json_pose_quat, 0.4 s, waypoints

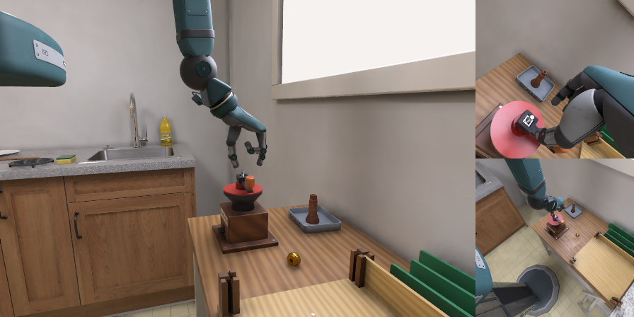R 527 39 1055, 2 9 -100, 100 -8 2, 28, tips 15 17 124, 15 77 125, 6 44 74. Base. Camera 271 -562 1189, 35 92 -19, 93 -36 -1
{"arm": {"position": [0.527, 0.039, 1.055], "rotation": [0.024, -0.732, -0.680, -0.038], "gripper": 0.028, "thumb": [0.015, 0.017, 0.124], "index": [0.015, 0.077, 0.125], "middle": [0.006, 0.044, 0.074]}, "base": [0.000, 0.000, 0.000]}

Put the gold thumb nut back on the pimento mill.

{"arm": {"position": [0.549, -0.023, 1.057], "rotation": [-0.067, -0.663, -0.745, 0.033], "index": [0.015, 0.076, 0.125]}}
